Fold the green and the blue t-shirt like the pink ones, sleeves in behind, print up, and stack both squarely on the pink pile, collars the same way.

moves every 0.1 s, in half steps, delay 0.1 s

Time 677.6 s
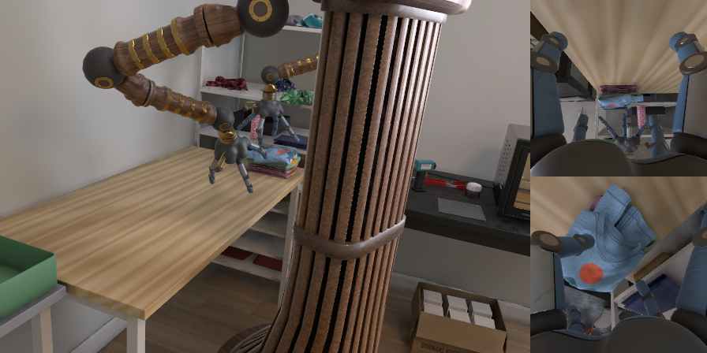C519 R512627762505599511543488589115t500433679i646500658m500567679r356500659e604517741 L485636665522577560414544476195t500610679i610500679m500390679r390500679e394542562

R504484498t500482500m500519500
R506484498498496500500t500486500m500515500
R506484496498496502500
R506482496498496502500
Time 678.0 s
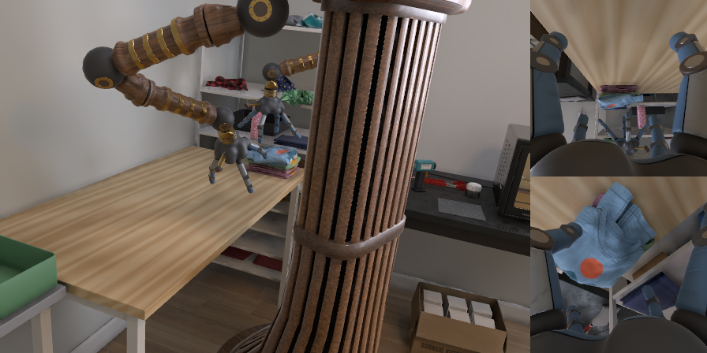C519 R513624762505599510541489591153t500413679i646500658m500586679r356500659e605515741 L484636665522577560414544476195t500610679i610500679m500390679r390500679e394542562

R506482498496496500500
R504482498496496500500
R504482498498496502500
R506480498498496502500e506486500
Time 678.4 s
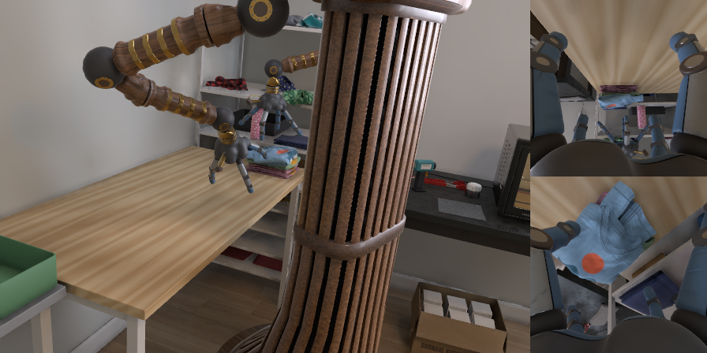C519 R514620762504600508538492592160t500410679i646500658m500590679r356500659e608514741 L485636665522577560414544476195t500610679i610500679m500390679r390500679e394542562

R508480498498496500500
R506480498498496500500
R506482496496496502500
R506480498496496502500
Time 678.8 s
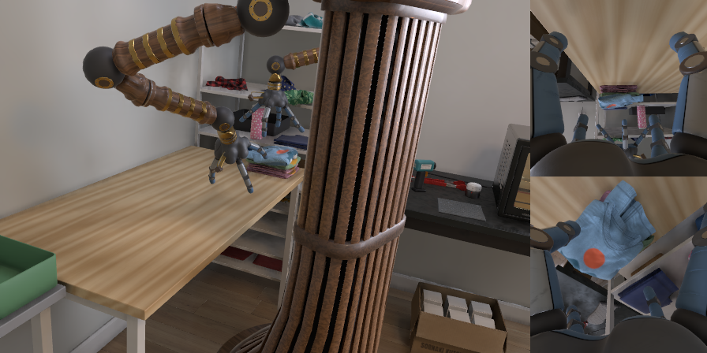C519 R515616762503600506535494593160t500410679i646500658m500590679r356500659e610511741 L485636665522577560414544476195t500610679i610500679m500390679r390500679e394542562

R506480498
R506482498498496500500
R506482498498496500500
R504482498498496502500
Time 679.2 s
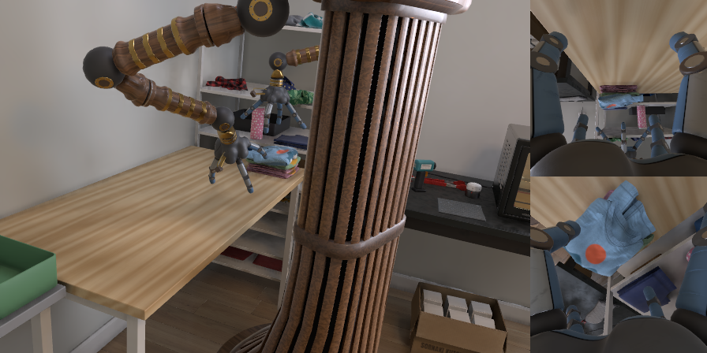C519 R516613763502600504532496595160t500410679i646500658m500590679r356500659e612509740 L485636665522577560414544476195t500610679i610500679m500390679r390500679e394542562

R504482496496496502500
R506484496
R506484498498496500500e498488502
R504484498498496500500
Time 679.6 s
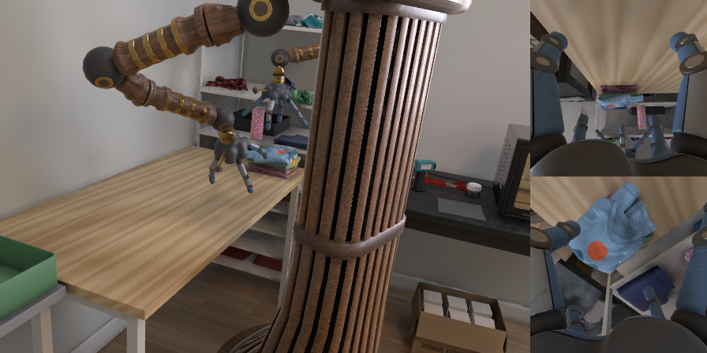C519 R517609762501600502530498595160t500410679i646500658m500590679r356500659e614508739 L485636665522577560414544476195t500610679i610500679m500390679r390500679e394542562

R504486498498498500500
R504488496498498500500
R504488496
R502492498500498502500
